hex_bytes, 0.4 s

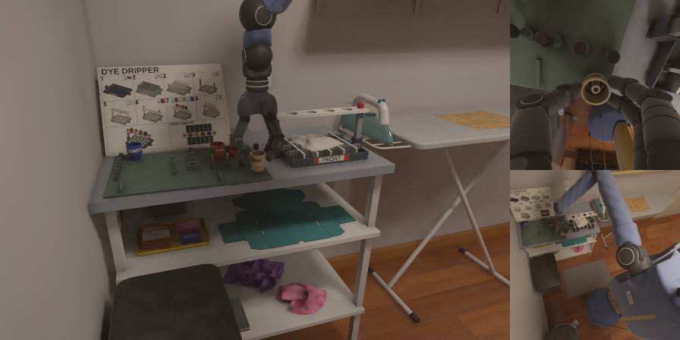R 6 339 911, 1 100 0, 91 0 42, 37, tips 0 -30 176, 15 29 178, -15 28 178. Base. Camera 402, 0 39 92, 100 0 0

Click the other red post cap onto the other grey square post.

8037F8856800800800DB9800800800800800800800800800800800800
